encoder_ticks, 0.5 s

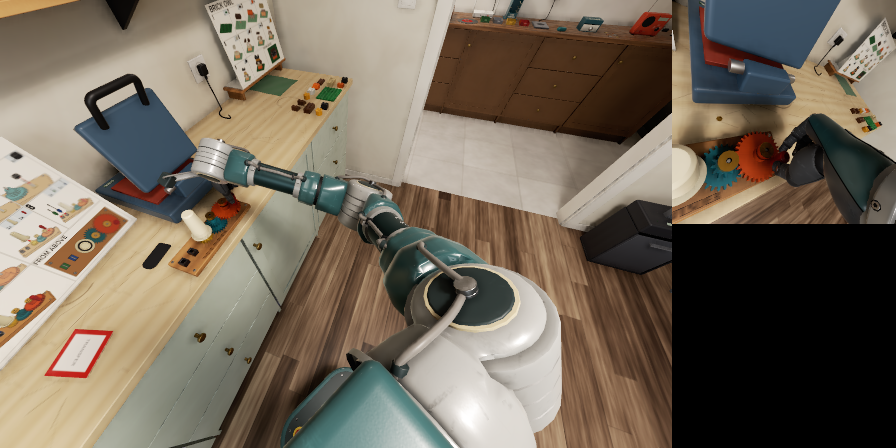R joints 55 29 -51 85 26 -83 54, 672 -139 72, 1 0 -100, 97 -26 1, 4, tips 15 33 125, 15 62 125, 6 43 74, -10 41 65, -21 39 59. Torso joints 680. Base. Camera 110 -52 573, 45 -40 -80, -66 -75 0
2672,2378,1472,3018,2348,1103,2662,4,15,33,125,15,62,125,6,43,74,-10,41,65,-21,39,59,680,0,0,2048

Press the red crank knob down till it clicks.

2677,2379,1475,3025,2351,1093,2661,1,17,51,119,18,45,120,6,43,68,-10,40,60,-21,40,54,680,0,0,2048
